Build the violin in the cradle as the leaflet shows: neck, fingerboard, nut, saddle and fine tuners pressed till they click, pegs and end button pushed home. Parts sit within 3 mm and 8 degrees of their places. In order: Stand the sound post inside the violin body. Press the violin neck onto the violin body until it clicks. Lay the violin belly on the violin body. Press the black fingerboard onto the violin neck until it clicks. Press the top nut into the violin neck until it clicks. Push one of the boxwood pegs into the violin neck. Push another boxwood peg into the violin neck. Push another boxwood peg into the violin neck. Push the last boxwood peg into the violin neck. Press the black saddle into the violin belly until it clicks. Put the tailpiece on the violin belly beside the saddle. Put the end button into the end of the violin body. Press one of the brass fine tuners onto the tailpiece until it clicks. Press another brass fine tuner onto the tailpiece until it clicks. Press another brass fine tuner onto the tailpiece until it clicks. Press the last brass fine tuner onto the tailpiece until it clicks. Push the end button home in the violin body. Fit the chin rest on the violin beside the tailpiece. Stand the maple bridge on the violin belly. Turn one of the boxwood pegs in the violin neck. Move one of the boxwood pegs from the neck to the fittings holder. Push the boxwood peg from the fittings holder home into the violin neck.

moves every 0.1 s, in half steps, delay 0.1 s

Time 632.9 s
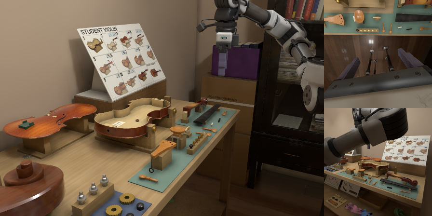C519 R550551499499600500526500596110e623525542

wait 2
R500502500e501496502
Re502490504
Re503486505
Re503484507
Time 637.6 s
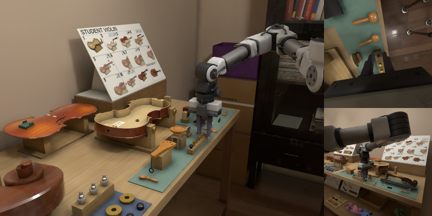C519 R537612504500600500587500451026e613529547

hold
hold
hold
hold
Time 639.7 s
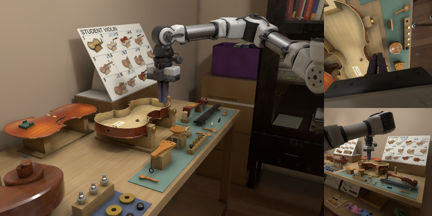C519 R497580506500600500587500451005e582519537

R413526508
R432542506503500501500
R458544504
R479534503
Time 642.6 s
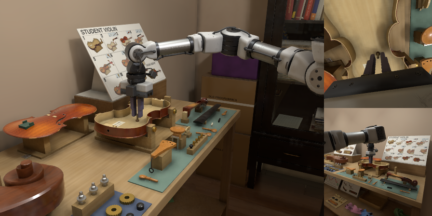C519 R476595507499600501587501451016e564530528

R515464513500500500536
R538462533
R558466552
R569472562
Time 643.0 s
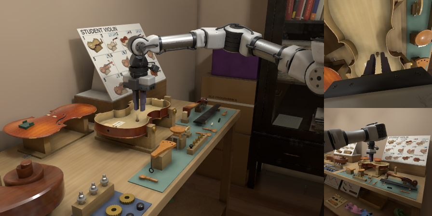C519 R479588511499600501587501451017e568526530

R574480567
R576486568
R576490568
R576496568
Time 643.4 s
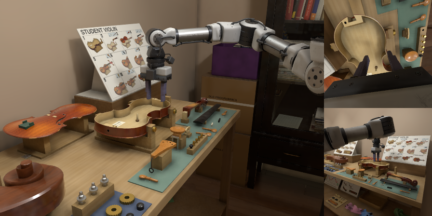C519 R495584525499600501587501451052e585523539

R575504569499502498500
R575510569
R574518567
R573528565
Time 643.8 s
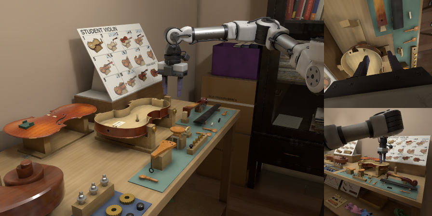C519 R511584540499600500587501451052e602523544

R565542558
R554552548
R538550533
R522538518
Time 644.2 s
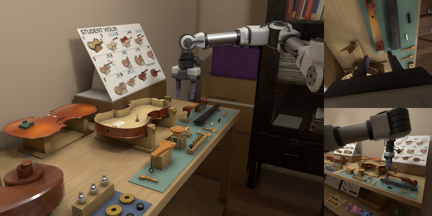C519 R525592553500600500587501451052e615527547

R509524509
R504510505500500500500
hold
hold
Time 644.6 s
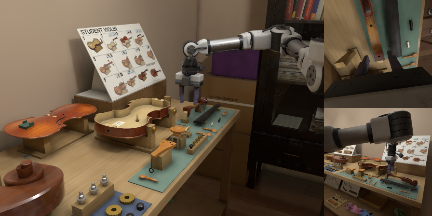C519 R528598556500600500587500451052e618530548

hold
R499518498
R500534500
R500538500
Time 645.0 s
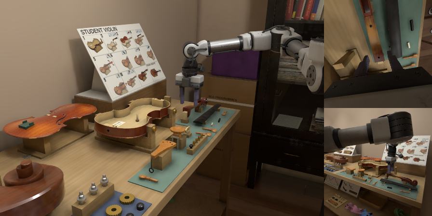C519 R528601556500600500587500451052e618530548

R500530500
R500516500
hold
hold
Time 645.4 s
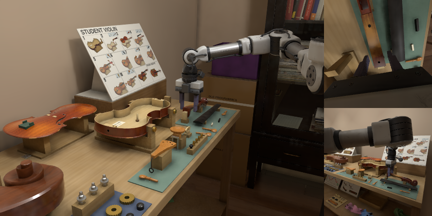C519 R528606556500600500587500451052e617533549

R500500500500498500460
R500500500500498500460
R500500500500500500460
R500500500500500500460
R500500500500500500465
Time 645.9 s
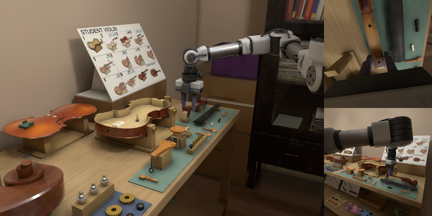C519 R528606556500600500587500451031e617533549

hold
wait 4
R500482500
R498462501
R493436503
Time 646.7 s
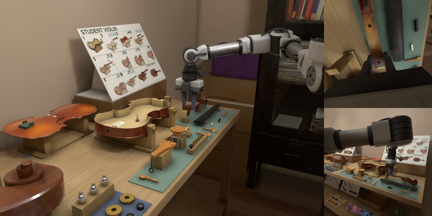C519 R528603556500600500587500451031e618533548

R485418505
R469412508
R452418511
R432434515
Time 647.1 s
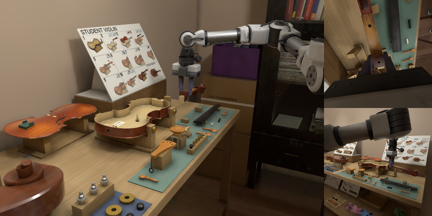C519 R523586557499600500587501451031e615525547

R418456519
R416486520
R426510517
R450522511
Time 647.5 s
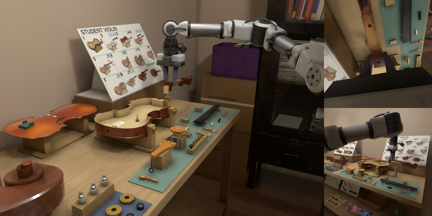C519 R506579560500600499587500451031e597524544

R475524507
R491516504
hold
hold
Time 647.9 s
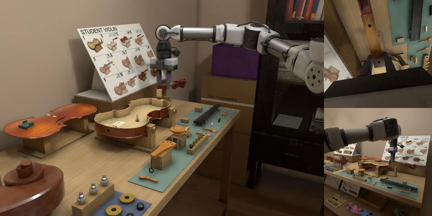C519 R501583562500600500587500451031e590527542

hold
R497508495
R495516489502500499500
R494516492
R498512496
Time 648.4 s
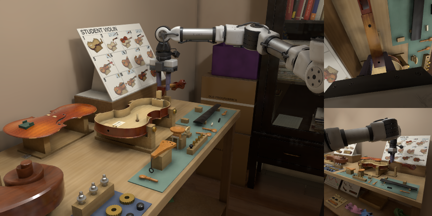C519 R501584561500600500587500451031e589527542

R500510500
R500508500
hold
hold
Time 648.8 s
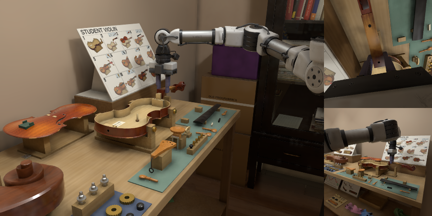C519 R500587560500600501587500451031e589528542

hold
R500510500
R500522500
R500528500
R500526500
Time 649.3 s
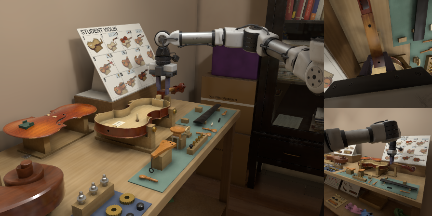C519 R500589560500600501587500451031e589530542

R500522500
R500518500
R500522500
R500528500
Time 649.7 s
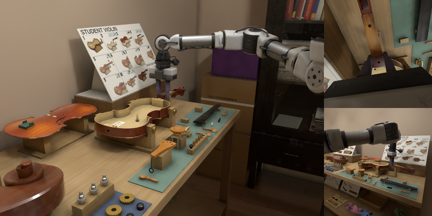C519 R500592560500600501587501451031e589531543

R500530500
R499524498
R499510498
R500496500
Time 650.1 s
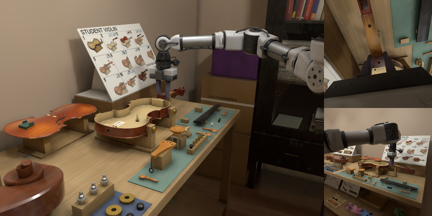C519 R500593560499600501587501451031e589532543

R500492500
hold
R499492498
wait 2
R499496498
R499498498499498498512
R499500498
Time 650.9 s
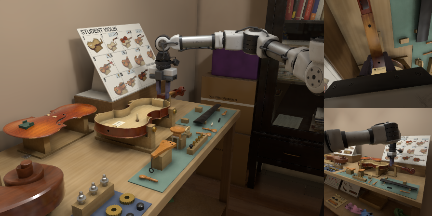C519 R500593560500600501587501451031e590531543

hold
hold
R500500500500500500500
hold
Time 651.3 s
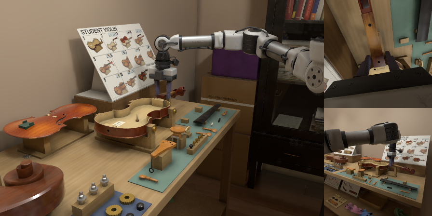C519 R500593560500600501588500452043e589531543

R501498502
R499482498
R494464492500500500513
R471458467
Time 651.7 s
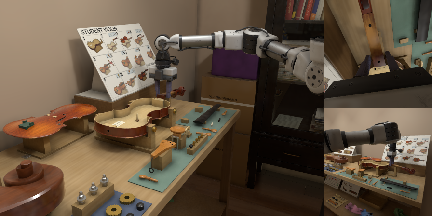C519 R500591560500600501588500452043e589531543

R448464441
R433478423
R428488419
R428494417
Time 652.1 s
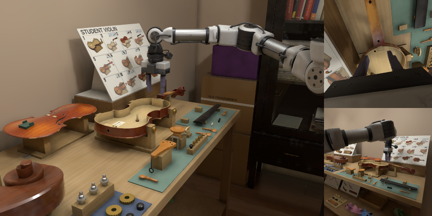C519 R491584549500600501588501452056e581527538

R425500416
R425502416
R425502416
R426502418
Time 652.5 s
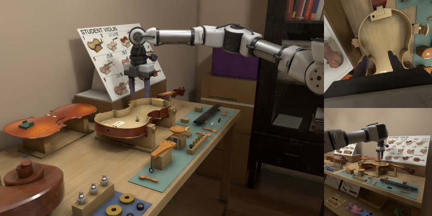C519 R475583531500600501588500452056e565528528

R428500417
R429496421
R437492428
R454490449
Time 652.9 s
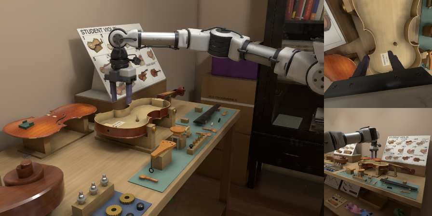C519 R459583513500600500588500452056e549530513

R472490469
R487494486
hold
hold
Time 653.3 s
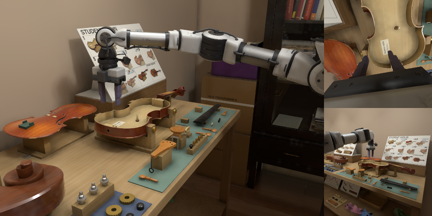C519 R452581504500600500588500452056e543531503

hold
B502502500
B509507500
B519514500
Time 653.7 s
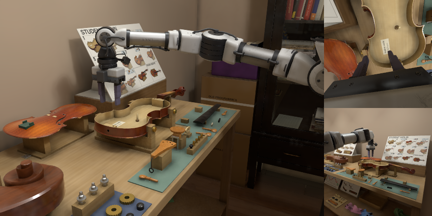C519 R452581504500600500588501452056e542531502

B529521500
B538527500
R497502499500502500500 B544532500
B549536500
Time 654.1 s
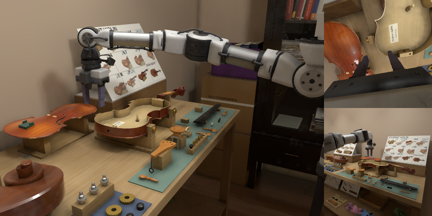C519 R436581498499600500588501452056e529531498

B552538500
B552538501
B550537501
B547535500
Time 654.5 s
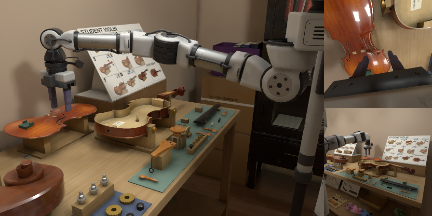C519 R410581488500600500587501451056e504531487

R503498501 B542531500
B534525500
B526519500
B516512500
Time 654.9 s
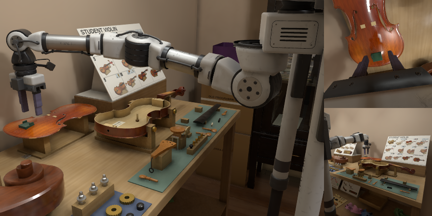C519 R390582480500600501587500451056e483530479

hold
hold
hold
hold
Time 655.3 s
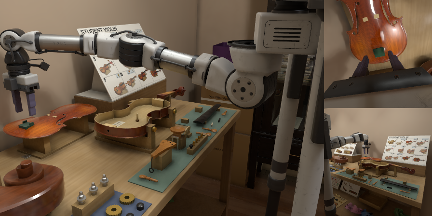C519 R388581479499600500587501451056e478530477

hold
hold
hold
hold
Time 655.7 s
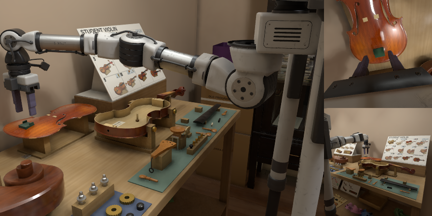C519 R388581479499600500587501451056e478530477

hold
R502512499
R502526499
R502538499
R501540497
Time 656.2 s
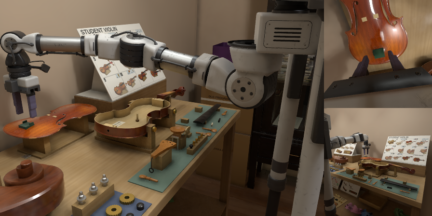C519 R388584479500600501587501451056e478532478

R501532497
R500522500
R500512500
hold
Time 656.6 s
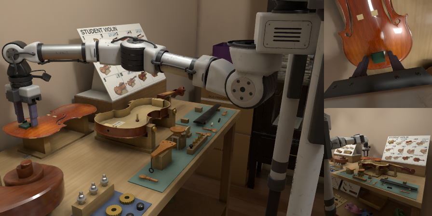C519 R388591478500600500587501451056e479535480

hold
R500498500500500500460
R500498500500500500460
R500500500500500500460
hold
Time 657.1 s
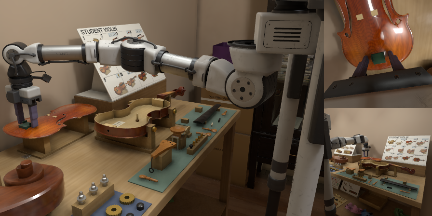C519 R388591478500600500587501451055e479535480

R500500500500500500460
R500500500500500500464
hold
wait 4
R502484499
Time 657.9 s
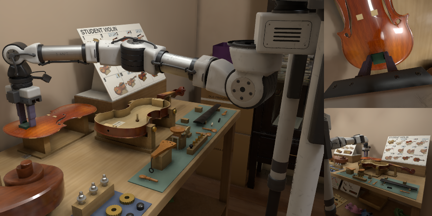C519 R388591478500600500587501451035e479535480

R508468494
R532462478
R559464461
R577462452499500498500
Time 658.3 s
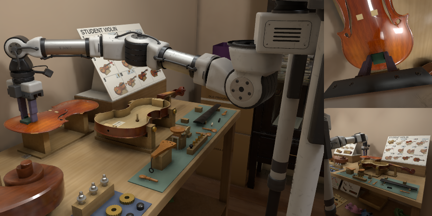C519 R392585475499600501587501451035e481531483

R584460449
R588462447
R591462448
R593462454
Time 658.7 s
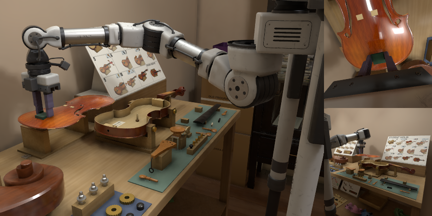C519 R410577464499600500587501451035e494523496

R594466460
R597474476
R599484500e570496544
R591500534e576522553
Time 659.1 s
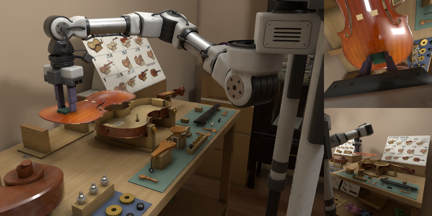C519 R431571458499600500587501451035e507515503

R576514563e579528551
R563522581
R555526589
R552526591
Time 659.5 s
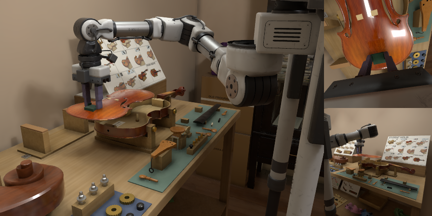C519 R446574472499600500587500451035e524520514

R551524589
R550522583
R546518573
R535512554
